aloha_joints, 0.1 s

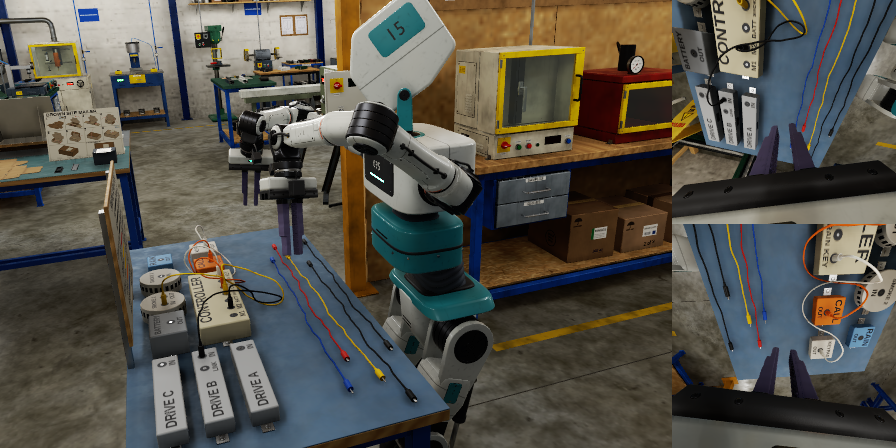R joints 115 54 -101 109 94 -106 -29, 438 -325 210, 6 -30 -95, 98 -14 10, 20. L joints 129 22 -112 104 113 -93 2, 415 147 224, 8 32 -95, -93 -31 -18, 20. Torso joints 382. Base. Camera 659 1348 720, -26 -90 -34, -95 29 -4
[2.243, 0.383, -1.958, 1.822, 1.981, -1.629, 0.036, 0.15, 2.005, 0.939, -1.754, 1.894, 1.634, -1.857, -0.510, 0.15, 0.382, 0.000, 0.000, 0.000]

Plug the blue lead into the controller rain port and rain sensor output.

[2.221, 0.426, -2.037, 1.909, 1.926, -1.678, -0.041, 0.15, 2.075, 0.778, -1.930, 1.960, 1.676, -1.809, -0.381, 0.15, 0.383, 0.000, 0.000, 0.000]
